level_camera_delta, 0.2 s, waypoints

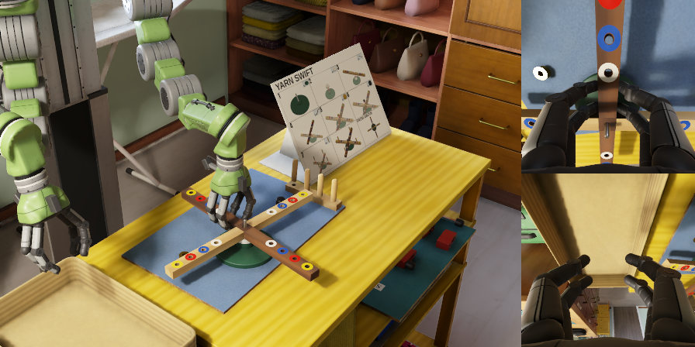R -377 820 1011, 27 94 -21, 61 0 79, 50, tips 18 -33 146, 18 33 147, -18 33 147, -18 -33 147. L -63 920 1278, 0 100 -1, 73 0 69, 22, tips 19 18 146, 18 -19 146, -18 -19 146, -18 19 146. Base. Camera 987, 0 53 85, 100 -1 0

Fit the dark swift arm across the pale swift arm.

R500500500500500500499t500500500i500500500m500500500r500500500 L500500500500500500505t500503500i500497500m500498500r500503500 B500500500
